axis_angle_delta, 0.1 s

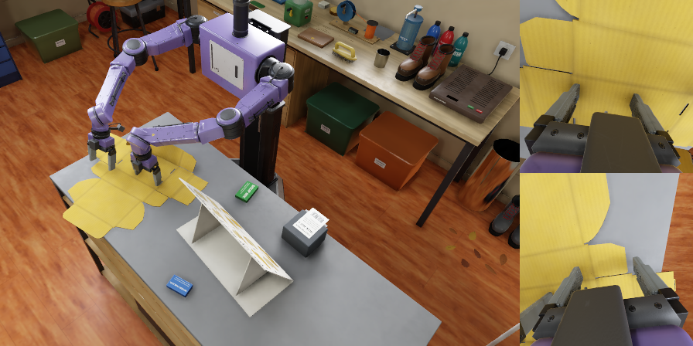R 693 -133 851, 28 10 -95, 23 -97 -4, 94. L 601 43 835, 1 0 -100, 21 -98 0, 94. Base. Camera 1099 1035 2065, -51 -42 -75, -69 73 6

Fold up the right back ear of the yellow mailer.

right position: 0.2 0.2 -1.5; rotation: 0.79 -0.62 0.00 0.5
left position: -0.1 0.0 -1.4; rotation: -0.21 0.61 -0.77 0.6; gripper: 9.4
base: 0.0 0.0 0.0
